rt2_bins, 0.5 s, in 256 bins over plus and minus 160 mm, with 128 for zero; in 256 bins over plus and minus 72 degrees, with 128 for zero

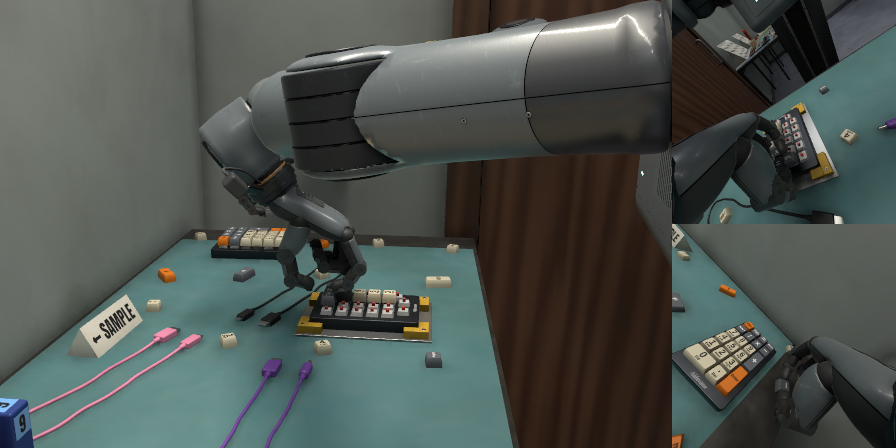R 691 -457 43, 0 0 -100, 93 36 0, 5, tips 17 30 107, 25 59 109, 6 44 66, -13 42 59. L 486 -120 39, 0 0 -100, 94 33 1, 9, tips 17 -29 108, 26 -64 109, 6 -44 73, -13 -40 65. Camera 243 672 348, 26 -93 -26, -96 -27 0

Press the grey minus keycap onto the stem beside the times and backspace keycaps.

0 85 185 138 128 128 154 255 128 128 128 128 128 128 128 128 128 128 128 128 132 127 123 128 128 128 232 128 128 128 128 128 128 128 128 129 128 128 129
